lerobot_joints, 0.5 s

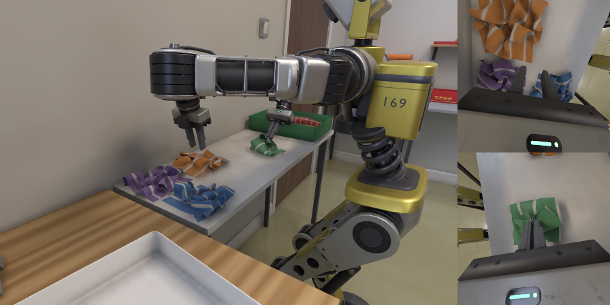R joints 58 70 -78 106 -66 53 -68, 395 -204 61, 4 67 -74, 100 -6 0, 4. L joints 95 56 -102 106 -80 71 -40, 433 200 124, 1 -24 -97, -100 -3 0, 31. Torso joints 338. Base. Camera -150 805 413, 57 -75 -35, -79 -61 1
{"right_j1.pos": 58.3, "right_j2.pos": 70.1, "right_j3.pos": -78.2, "right_j4.pos": 106.4, "right_j5.pos": -65.7, "right_j6.pos": 52.7, "right_j7.pos": -67.8, "right_grip.pos": 3, "left_j1.pos": 95.4, "left_j2.pos": 55.7, "left_j3.pos": -101.7, "left_j4.pos": 106.3, "left_j5.pos": -80.1, "left_j6.pos": 71.4, "left_j7.pos": -40.1, "left_grip.pos": 28, "t1.pos": 338.1, "forward.pos": 0.0, "left.pos": 0.0, "turn_left.pos": 0.0}

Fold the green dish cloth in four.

{"right_j1.pos": 55.5, "right_j2.pos": 70.4, "right_j3.pos": -77.5, "right_j4.pos": 103.7, "right_j5.pos": -61.3, "right_j6.pos": 51.8, "right_j7.pos": -74.3, "right_grip.pos": 5, "left_j1.pos": 95.4, "left_j2.pos": 55.6, "left_j3.pos": -101.7, "left_j4.pos": 106.3, "left_j5.pos": -80.1, "left_j6.pos": 71.4, "left_j7.pos": -40.1, "left_grip.pos": 28, "t1.pos": 338.1, "forward.pos": 0.0, "left.pos": 0.0, "turn_left.pos": 0.0}
